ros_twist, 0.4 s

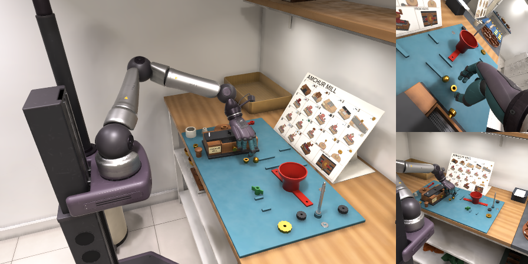R 538 35 70, 0 0 -100, 23 -97 0, 33, tips 15 23 124, 24 71 125, 6 71 125, -10 40 66, -21 39 60. Base. Camera 113 -862 748, 22 83 -51, 96 -28 -5

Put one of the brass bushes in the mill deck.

twist: {linear: {x: 0.002, y: 0.001, z: -0.004}, angular: {x: 0.00, y: 0.00, z: 0.00}}
gripper: {position: 0.034}
thumb: {thumb_x: 0.000, thumb_y: 0.000, thumb_z: 0.000}
index: {index_x: 0.000, index_y: 0.000, index_z: 0.000}
middle: {middle_x: 0.000, middle_y: 0.000, middle_z: 0.000}
ring: {ring_x: 0.000, ring_y: 0.000, ring_z: 0.000}
little: {little_x: 0.000, little_y: 0.000, little_z: 0.000}
cmd_vel: {linear: {x: 0.000, y: 0.000}, angular: {z: 0.000}}
